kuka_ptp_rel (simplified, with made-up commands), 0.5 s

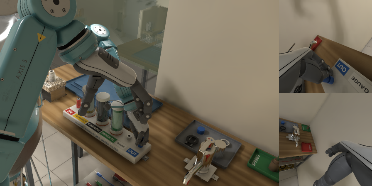R joints 101 57 -42 112 82 -115 47, 418 -303 466, 0 0 -100, 100 -1 0, 96, tips 15 -12 123, 21 106 124, 4 106 125. L joints 84 30 -106 93 54 -33 31, 519 49 63, 9 -1 -100, -64 77 -6, 0, tips 15 -49 121, 24 -45 124, 9 -54 127. Torso joints 372. Base. Camera 425 -706 771, 8 84 -53, 99 -3 10

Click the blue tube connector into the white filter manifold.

R: PTP_REL {A1 -0.06, A2 0.08, A3 0.03, A4 0.02, A5 0.01, A6 0.05, A7 -0.05}
L: PTP_REL {A1 -0.38, A2 -0.28, A3 0.54, A4 0.96, A5 -1.46, A6 -1.09, A7 1.50}
L: SET_thumb({thumb_x -0.8, thumb_y 9.3, thumb_z 4.4})
L: SET_index({index_x 3.0, index_y -7.9, index_z 3.5})
L: SET_middle({middle_x 1.1, middle_y -6.0, middle_z 2.1})
